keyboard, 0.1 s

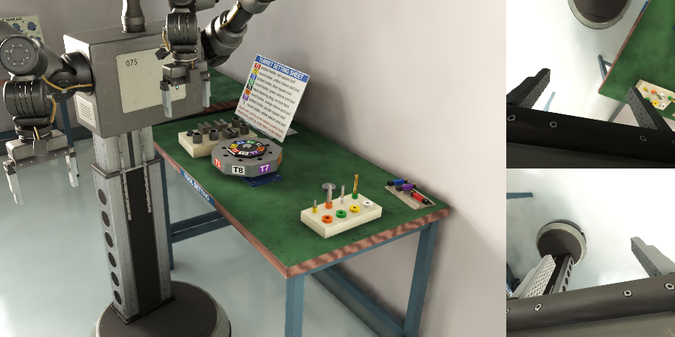R -450 536 974, 0 100 0, -76 0 -65, 110. L -176 463 1296, 0 100 0, 76 0 65, 110. Base. Camera 889, 0 45 89, 100 0 0

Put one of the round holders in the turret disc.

R> d1 B 0 0 1.7
